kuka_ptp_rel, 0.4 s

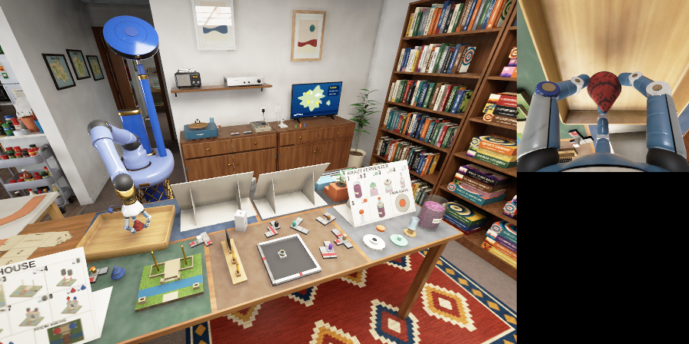R joints 11 55 27 81 -30 54 -120, 593 36 84, -3 -2 -100, -82 58 1, 46, tips 0 -30 147, 29 17 147, -26 15 146. Torso joints 580. Base. Camera 1546 343 801, -84 28 -47, 32 95 -2

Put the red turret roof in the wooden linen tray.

PTP_REL {A1 -8.26, A2 9.24, A3 -5.17, A4 -16.90, A5 4.67, A6 5.54, A7 19.41}
GRIP(31.3)
SET_middle({middle_x -1.0, middle_y -1.2, middle_z 1.0})
